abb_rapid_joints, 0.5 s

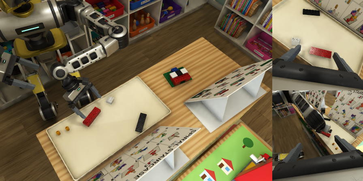R joints 56 33 -25 134 -98 88 -1, 363 -43 238, 31 76 -57, 95 -25 19, 110. L joints 92 26 -95 107 -121 101 115, 488 123 79, 47 34 -81, 59 -81 0, 109. Torso joints 267. Camera 973 78 902, -48 27 -83, 44 90 4
T_ROB_R: MoveAbsJ [55.7,33.4,-24.6,133.7,-97.8,87.6,-1.0], vmax, fine, tool0;
T_ROB_R: g_MoveTo 110.0;
T_ROB_L: MoveAbsJ [92.4,25.8,-95.1,107.3,-121.0,101.5,115.2], vmax, fine, tool0;
T_ROB_L: g_MoveTo 109.3;
Set_torso [267.2];

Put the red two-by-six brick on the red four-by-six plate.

T_ROB_R: MoveAbsJ [55.6,33.4,-24.5,133.7,-97.8,87.6,-1.1], vmax, fine, tool0;
T_ROB_L: MoveAbsJ [89.7,22.3,-96.4,105.1,-123.5,99.0,115.0], vmax, fine, tool0;
